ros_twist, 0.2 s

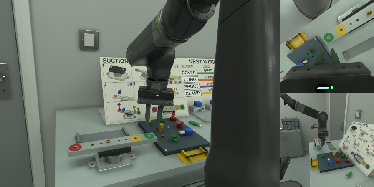R 521 -75 91, 0 1 -100, 43 90 1, 25. Base. Camera 18 194 364, 88 -38 -29, -37 -92 7

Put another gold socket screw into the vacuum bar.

twist: {linear: {x: 0.035, y: -0.144, z: -0.046}, angular: {x: -0.01, y: 0.01, z: 1.98}}
gripper: {position: 0.025}
cmd_vel: {linear: {x: 0.000, y: 0.000}, angular: {z: 0.00}}
